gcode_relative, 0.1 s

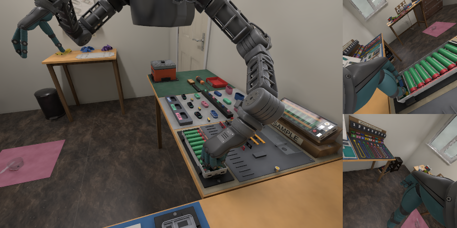R 529 -36 313, 0 0 -100, 100 0 0, 96, tips 15 -12 123, 21 106 124, 4 106 125, -13 107 122. L 319 571 31, -1 1 -100, -87 50 2, 10, tips 15 -30 124, 15 -65 125, 7 -44 69, -10 -41 61. Base. Camera 659 715 431, -61 -58 -53, -69 73 0

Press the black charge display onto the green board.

T2 G91 G1 X-0.2 Y0.7 Z-0.7 A0.0 B0.0 C0.0 S7.2
T2 M100 (thumb) -1.0 2.0 1.0
T2 M100 (index) 0.3 -2.1 0.7
